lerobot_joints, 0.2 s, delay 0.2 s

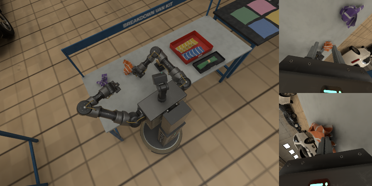R joints 104 3 -125 104 -64 -49 102, 642 -75 36, 82 0 -57, -57 0 -82, 2. L joints 135 45 -114 139 -56 -5 100, 474 201 199, 50 -29 -82, 87 17 47, 45. Torso joints 604. Base. Camera -284 329 1407, 41 -19 -89, -57 -82 -9
{"right_j1.pos": 103.9, "right_j2.pos": 3.3, "right_j3.pos": -124.9, "right_j4.pos": 103.6, "right_j5.pos": -63.5, "right_j6.pos": -48.6, "right_j7.pos": 101.9, "right_grip.pos": 2, "left_j1.pos": 134.7, "left_j2.pos": 45.0, "left_j3.pos": -113.8, "left_j4.pos": 138.9, "left_j5.pos": -56.4, "left_j6.pos": -4.7, "left_j7.pos": 100.3, "left_grip.pos": 41, "t1.pos": 603.9, "forward.pos": 0.0, "left.pos": 0.0, "turn_left.pos": 0.0}

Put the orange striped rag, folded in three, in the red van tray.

{"right_j1.pos": 105.8, "right_j2.pos": 3.8, "right_j3.pos": -123.5, "right_j4.pos": 104.6, "right_j5.pos": -65.1, "right_j6.pos": -47.0, "right_j7.pos": 102.4, "right_grip.pos": 3, "left_j1.pos": 134.7, "left_j2.pos": 45.0, "left_j3.pos": -113.8, "left_j4.pos": 138.9, "left_j5.pos": -56.4, "left_j6.pos": -4.7, "left_j7.pos": 100.3, "left_grip.pos": 41, "t1.pos": 604.0, "forward.pos": 0.0, "left.pos": 0.0, "turn_left.pos": 0.0}
